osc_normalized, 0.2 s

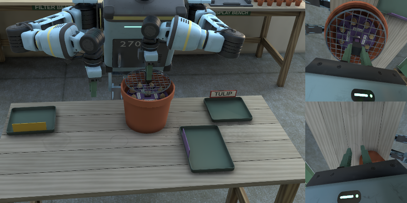R 459 -220 992, -1 -3 -100, -99 -15 1, 28. L 356 2 996, 0 0 -100, 100 2 0, 25. Base. Camera 1642 -188 1780, -81 13 -58, 13 99 5

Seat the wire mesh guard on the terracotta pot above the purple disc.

[0.000, 0.000, 0.000, 0.000, 0.000, 0.000, 0.49, 0.002, 0.004, -0.016, 0.000, 0.000, -0.007, 0.71, 0.000, 0.000, 0.000]
